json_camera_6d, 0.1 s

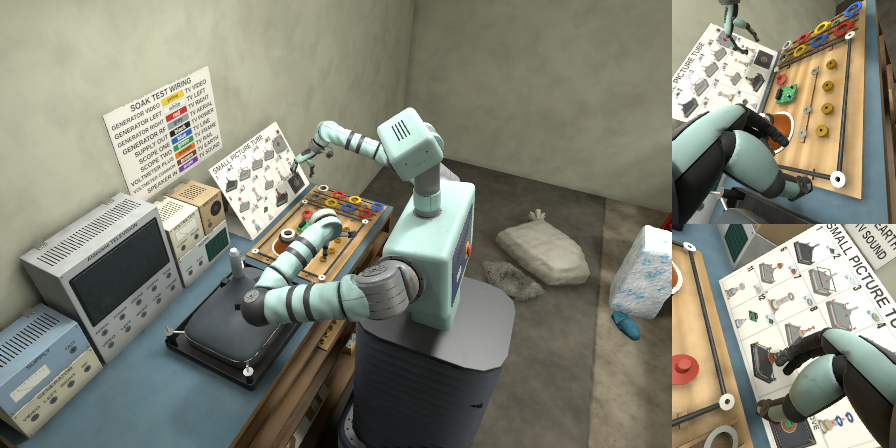R -126 -188 1720, -1 78 63, -99 6 -9, 41, tips 13 12 105, 20 67 106, 5 66 105. L -44 80 1390, 0 78 63, 31 60 -74, 27, tips 12 -12 105, 13 -66 106, 5 -37 62. Base. Camera 1868, 0 -78 -63
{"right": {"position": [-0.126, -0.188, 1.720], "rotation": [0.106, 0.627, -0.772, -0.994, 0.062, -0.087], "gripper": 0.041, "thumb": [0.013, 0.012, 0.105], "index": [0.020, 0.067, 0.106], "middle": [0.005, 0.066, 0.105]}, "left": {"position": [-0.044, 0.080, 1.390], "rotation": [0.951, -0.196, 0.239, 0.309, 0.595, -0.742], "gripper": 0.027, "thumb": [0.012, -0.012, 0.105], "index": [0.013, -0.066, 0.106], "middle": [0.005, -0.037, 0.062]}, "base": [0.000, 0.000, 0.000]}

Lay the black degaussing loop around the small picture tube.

{"right": {"position": [-0.125, -0.175, 1.731], "rotation": [0.106, 0.628, -0.771, -0.994, 0.062, -0.086], "gripper": 0.029, "thumb": [0.013, 0.014, 0.105], "index": [0.020, 0.064, 0.106], "middle": [0.005, 0.063, 0.105]}, "left": {"position": [-0.044, 0.095, 1.402], "rotation": [0.951, -0.196, 0.239, 0.309, 0.596, -0.741], "gripper": 0.013, "thumb": [0.014, -0.030, 0.102], "index": [0.015, -0.049, 0.103], "middle": [0.005, -0.037, 0.060]}, "base": [0.000, 0.000, 0.000]}
